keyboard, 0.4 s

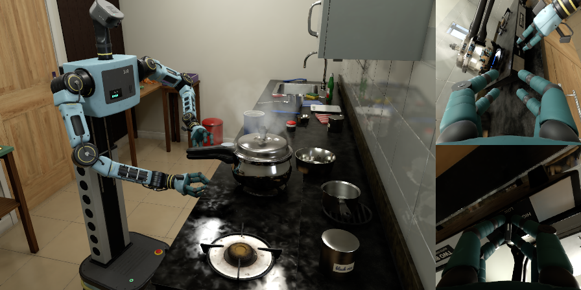R -54 672 1178, 97 0 -25, 22 -46 86, 7, tips 18 -12 131, 19 12 131, -19 11 130, -19 -13 132. L -63 586 1402, 38 26 -89, -52 85 3, 30, tips 19 23 131, 19 -23 131, -19 -23 131, -19 23 131. Base. Camera 735, 0 38 92, 100 1 0

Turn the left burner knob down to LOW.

R> s1 i1 z30 thumb 0 -16 0 index 0 15 0 middle 0 16 0 ring 0 -14 -1 L> x1
